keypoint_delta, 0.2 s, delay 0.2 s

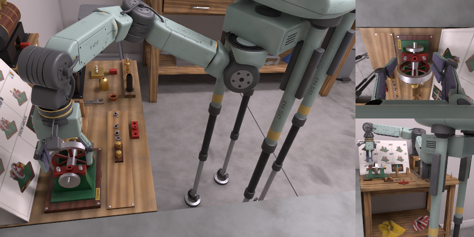R -205 536 449, 0 100 0, -98 0 -17, 82. Base. Camera 666, 6 65 76, 100 -9 0

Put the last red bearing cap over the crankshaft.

R517462531498499518500499480 B500500500
